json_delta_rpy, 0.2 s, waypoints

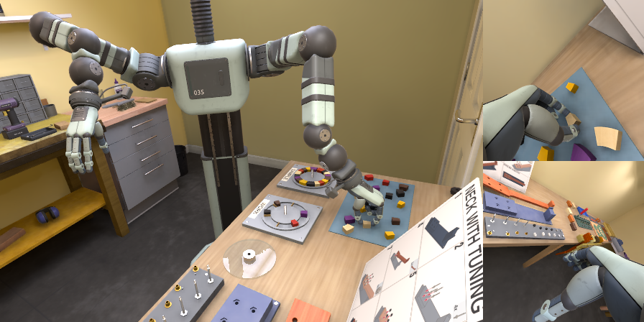R 519 -233 272, 0 0 -100, 100 0 0, 81, tips 13 -10 103, 18 89 104, 3 90 105, -11 90 102. L 502 410 17, 0 -1 -100, -32 -95 1, 9, tips 12 -23 104, 13 -53 106, 5 -37 62, -8 -34 55. Base. Camera 1124 117 526, -90 -3 -43, 1 100 -9

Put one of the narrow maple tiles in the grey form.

{"right": {"position": {"x": 0.1, "y": -0.3, "z": -0.2}, "rotation": {"roll": 0.0, "pitch": 0.2, "yaw": 0.1}}, "left": {"position": {"x": 0.8, "y": 0.5, "z": -0.9}, "rotation": {"roll": 0.2, "pitch": -0.1, "yaw": -0.8}, "grip": 0.00, "thumb": {"thumb_x": 1.0, "thumb_y": -10.1, "thumb_z": -2.7}, "index": {"index_x": 2.0, "index_y": 12.1, "index_z": -3.5}, "middle": {"middle_x": 0.0, "middle_y": 0.0, "middle_z": -2.9}, "ring": {"ring_x": 0.0, "ring_y": 0.0, "ring_z": -2.0}}, "base": {"forward": -0.4, "left": 0.1, "turn_left": 0.0}}
